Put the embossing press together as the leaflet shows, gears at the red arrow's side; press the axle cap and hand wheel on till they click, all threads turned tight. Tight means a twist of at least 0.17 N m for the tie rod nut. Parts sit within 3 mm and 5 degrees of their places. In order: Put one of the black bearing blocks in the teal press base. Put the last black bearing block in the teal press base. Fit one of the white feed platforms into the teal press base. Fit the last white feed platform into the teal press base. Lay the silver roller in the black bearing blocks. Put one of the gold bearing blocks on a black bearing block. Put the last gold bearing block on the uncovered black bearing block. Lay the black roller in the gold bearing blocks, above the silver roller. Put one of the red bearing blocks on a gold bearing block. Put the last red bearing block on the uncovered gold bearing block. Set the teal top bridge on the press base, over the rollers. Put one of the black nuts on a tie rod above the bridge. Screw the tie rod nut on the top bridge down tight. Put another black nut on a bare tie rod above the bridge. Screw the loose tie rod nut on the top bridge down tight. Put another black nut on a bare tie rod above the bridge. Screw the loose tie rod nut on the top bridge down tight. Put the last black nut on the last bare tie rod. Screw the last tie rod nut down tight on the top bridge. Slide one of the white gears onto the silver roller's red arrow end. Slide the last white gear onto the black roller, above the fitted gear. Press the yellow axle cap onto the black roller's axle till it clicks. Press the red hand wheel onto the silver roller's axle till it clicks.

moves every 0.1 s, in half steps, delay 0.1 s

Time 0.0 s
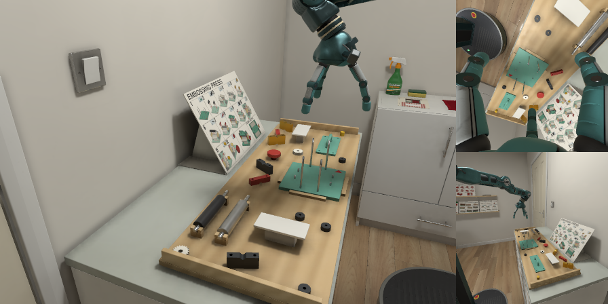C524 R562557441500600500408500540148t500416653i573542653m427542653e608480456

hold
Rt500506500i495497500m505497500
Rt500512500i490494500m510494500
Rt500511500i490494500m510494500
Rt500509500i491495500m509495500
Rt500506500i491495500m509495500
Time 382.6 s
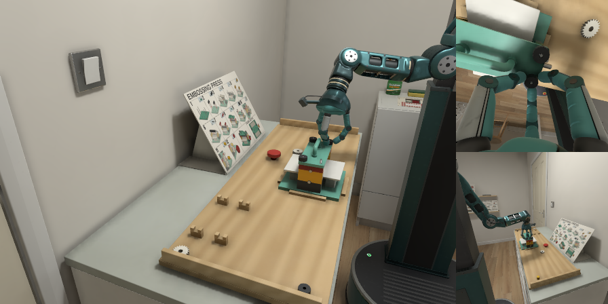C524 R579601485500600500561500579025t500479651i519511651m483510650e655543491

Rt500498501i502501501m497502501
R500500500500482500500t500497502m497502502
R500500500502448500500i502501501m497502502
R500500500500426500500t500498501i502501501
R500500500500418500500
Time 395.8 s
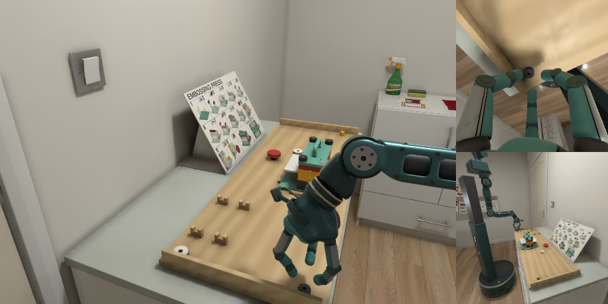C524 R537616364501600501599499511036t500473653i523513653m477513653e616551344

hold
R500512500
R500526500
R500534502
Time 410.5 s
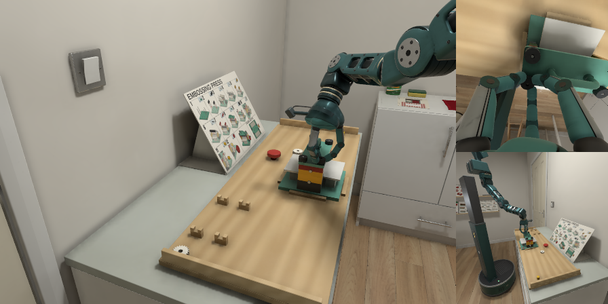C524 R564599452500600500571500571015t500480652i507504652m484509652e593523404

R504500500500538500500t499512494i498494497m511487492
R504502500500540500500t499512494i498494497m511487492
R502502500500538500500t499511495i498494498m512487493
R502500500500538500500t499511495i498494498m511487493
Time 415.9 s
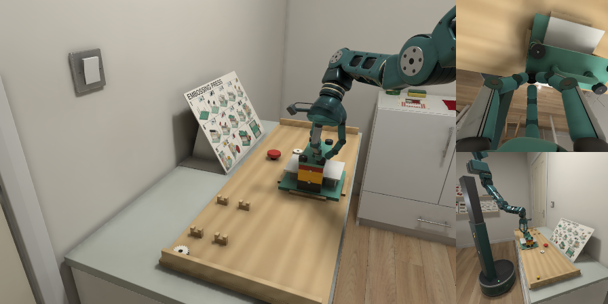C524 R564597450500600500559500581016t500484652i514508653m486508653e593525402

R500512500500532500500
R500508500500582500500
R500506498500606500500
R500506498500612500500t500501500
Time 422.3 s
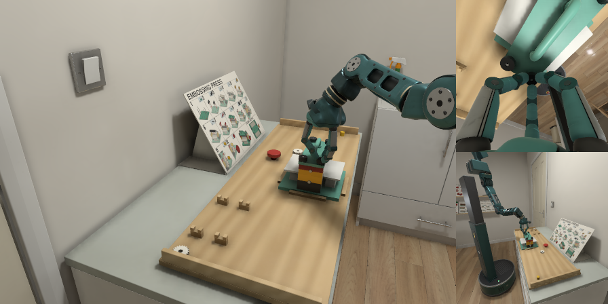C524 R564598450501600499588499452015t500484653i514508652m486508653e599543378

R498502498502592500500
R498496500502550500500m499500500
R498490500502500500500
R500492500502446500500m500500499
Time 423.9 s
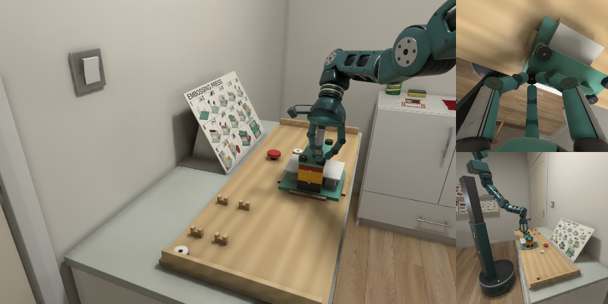C524 R564598450499600500549500587016t500484653i514508652m486508652e592522405

R500508500500594498500
R500506500500610500500t500501499
R500506500500614502500
R500506500502614502500
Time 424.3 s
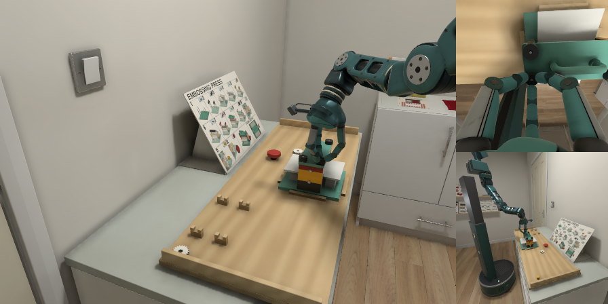C524 R564598450500600500588500547016t500483653i514508652m486508652e596532396

R500506498502612500500t500501500i500500501m501500501
R500506498502612500500i499499500m502499500
R500506498502612500500t500505498i494497497m506497497
R500506498502610500500i493496496m506496496
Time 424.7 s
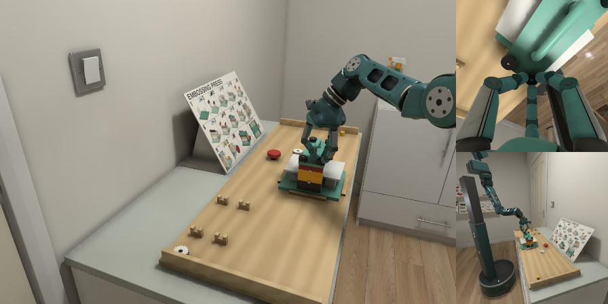C524 R564598450501600500594499466016t500483653i514508653m486508653e599541381

R500504500502598502500i495497497m505497497
R500496500502558502500m504498498
R498490500502510500500t500504498i495497498m505497498
R498490500500456500500
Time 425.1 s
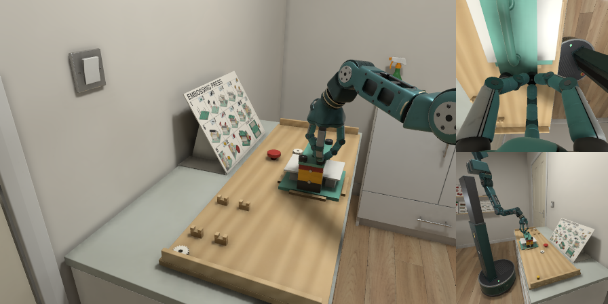C524 R564598450500600500554500416009t500488651i512507651m489507651e598544374

R500494500500416500500t500499501i498499500m501500500
R500498500500398500500t500495503i505503503m495503503
R500500502500392502500
R500498504500390502500t500497501
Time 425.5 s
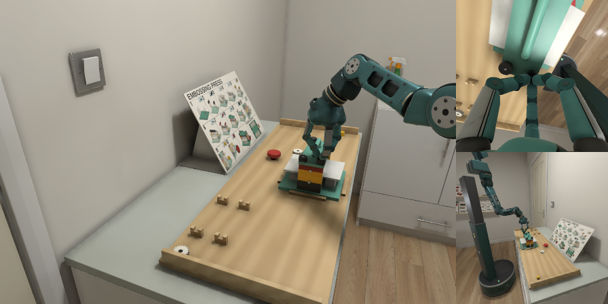C524 R564597450501600500593499464010t500486652i511506651m489506651e599541382

R500500502500390502500
R500500502500390500500
R500498502500390500500
R500498500498390500500
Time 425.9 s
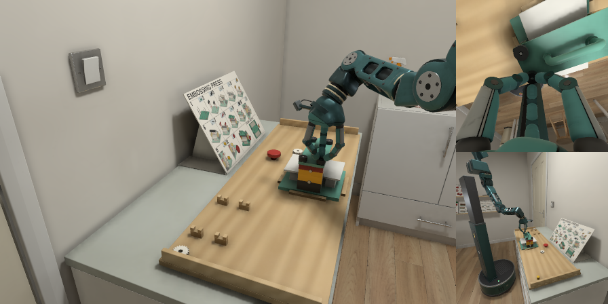C524 R564597450500600501589500545015t500484652i513508652m487508652e596531396

R500500500498398500500
R498508500498438500500
R500514500500486500500
R500510500500542500500
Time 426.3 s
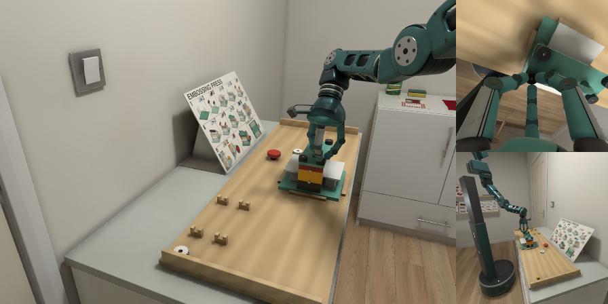C524 R564598450500600500550501587015t500484652i513508652m487508652e592522405

R500508498500588500500
R500508498500608500500
R498508498500612500500m499501501
R498508498500614500500t500501500
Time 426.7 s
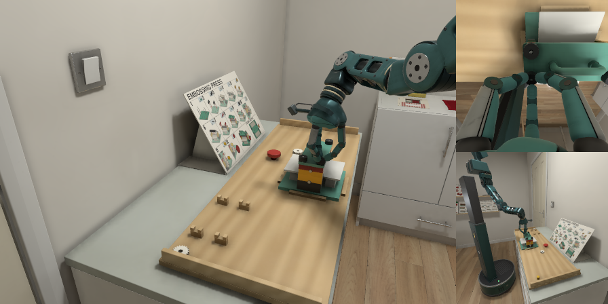C524 R564598451500600500591500541015t500483652i514508652m487507652e597534393

R498508498502614500500m498501502
R498508498502612500500
R498508498502612502500t500501500
R498508498502610502500
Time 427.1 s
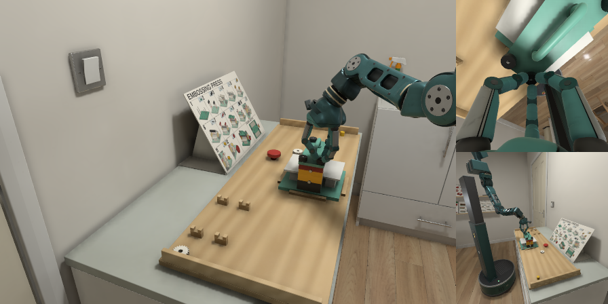C524 R564598450501600499591499460015t500484653i514508653m487507652e599542379

R498508500502602500500
R496506500504566500500m497502502
R496506500504526500500t500501500
Rt500501500
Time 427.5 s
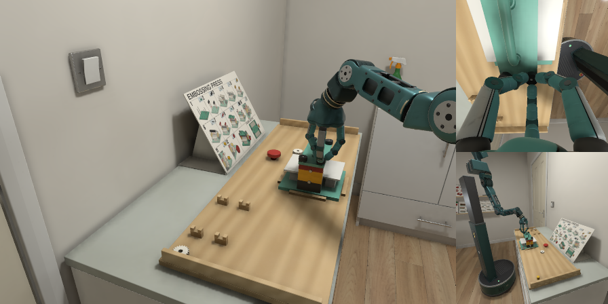C524 R564598450500600500555500416015t500484653i514508653m487507652e598544374

hold
hold
R498498500
R498492500500496500500
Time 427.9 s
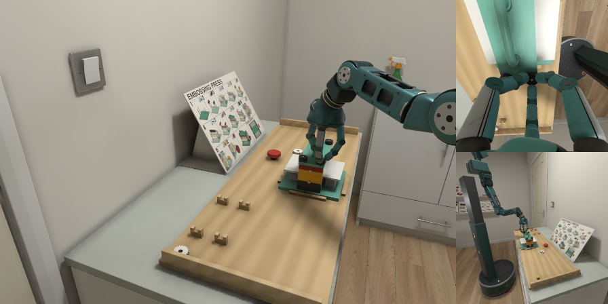C524 R564598450500600501553500415015t500485653i514508653m486508653e598544374

R500492500500462500500
R500494500500422502500m501499499
R500496500500400502500t500499500
R502498502500392500500
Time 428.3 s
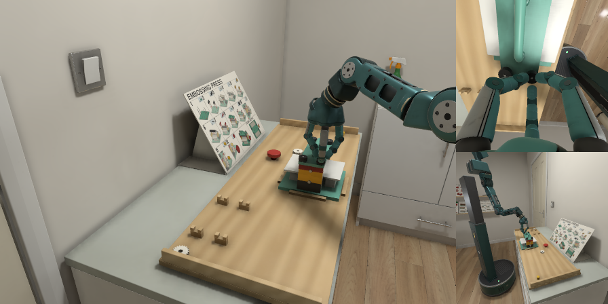C524 R564597450500600500575500434016t500485653i514508653m485509654e599544376

R500500502500390500500
R498500502498390502500
R500500502498390502500
R500498502500390500500
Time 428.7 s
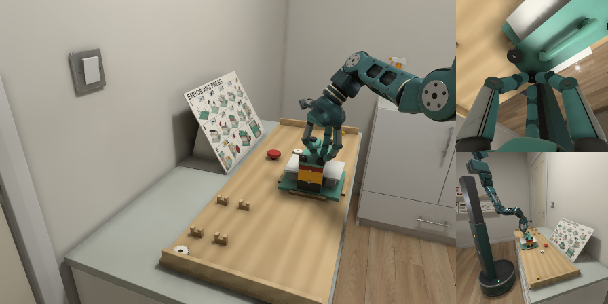C524 R564597450500600500599500511016t500484653i514508653m486508653e598537388

R500498502500392500500
R500498500498394500500
R500506498498428500500
R498514500
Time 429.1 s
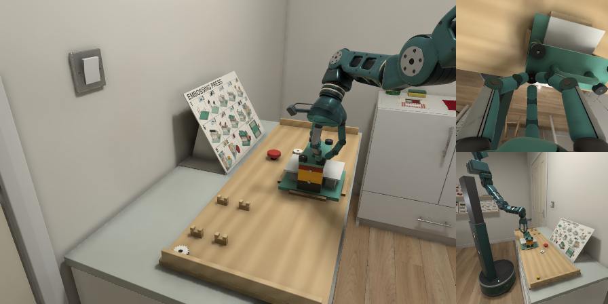C524 R564597450500600500553500585016t500484653i514508653m486508653e592523404

R500512500500532500500
R500506500502582500500
R502506500500606500500m501499500
R500506498500612500500t500501500
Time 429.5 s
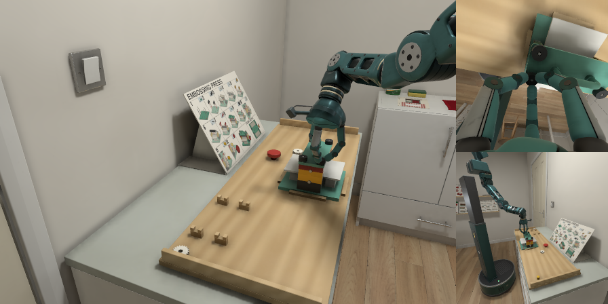C524 R564598450500600500578500562016t500483653i514508653m485508653e596530397

R500506498500614500500
R500506498500612500500
R500506498502612500500
R500506498502612500500t500502499m502499499
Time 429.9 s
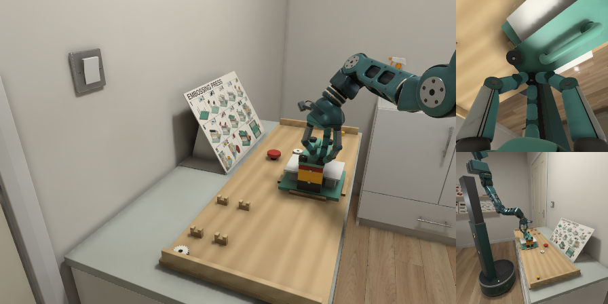C524 R564598451501600500599499484017t500483653i514508653m485508653e599541383

R500506498502612502500
R498504498502608502500
R498498498502576500500t500502499
R498490498
